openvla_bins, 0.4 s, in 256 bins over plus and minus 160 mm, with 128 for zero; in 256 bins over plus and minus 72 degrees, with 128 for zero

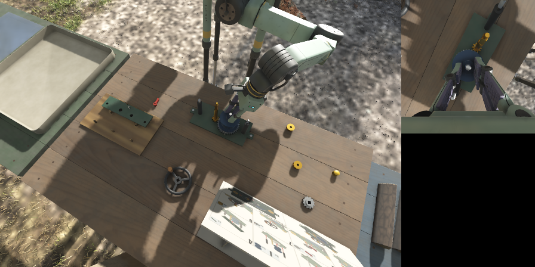R 112 -68 667, -30 39 87, 1 -91 42, 26. Base. Camera 1496, -2 -41 -91

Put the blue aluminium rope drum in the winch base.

128 128 129 128 128 128 85 128 128 128
